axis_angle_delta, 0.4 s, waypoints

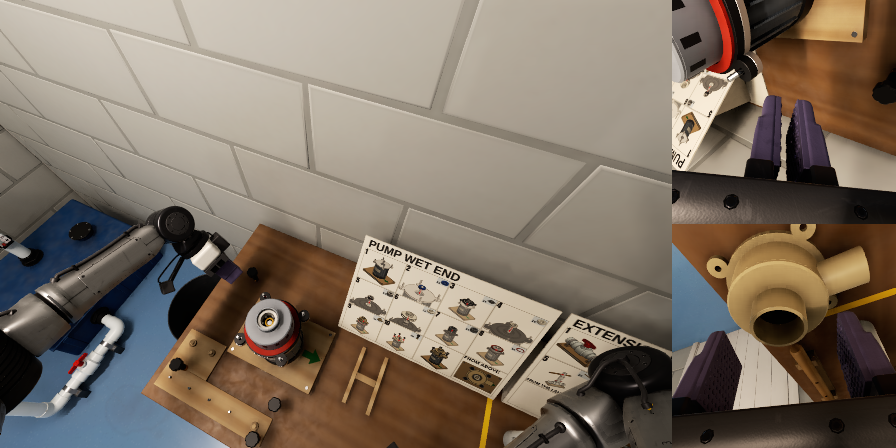R 101 -176 137, -11 -13 -99, 77 -63 0, 73. L 531 235 210, -26 -54 -80, 65 51 -56, 9. Base. Camera 230 -1 877, 54 -1 -84, -2 -100 0

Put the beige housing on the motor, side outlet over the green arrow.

right position: -2.3 -1.4 -2.3; rotation: -0.44 0.07 -0.90 1.0
left position: 3.4 -0.2 0.4; rotation: 0.76 -0.54 -0.35 24.0; gripper: 0.9
base: 0.0 0.0 0.0
